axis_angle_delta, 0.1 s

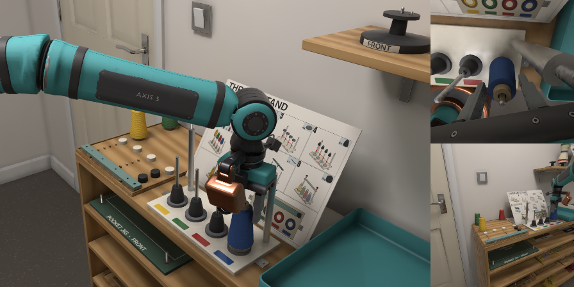R 454 -528 110, -1 0 -100, 0 -100 0, 54. Camera -221 -841 648, 77 44 -46, 52 -86 4

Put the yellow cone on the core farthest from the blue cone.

position: 0.0 0.1 2.4; rotation: -0.67 -0.74 -0.10 0.1
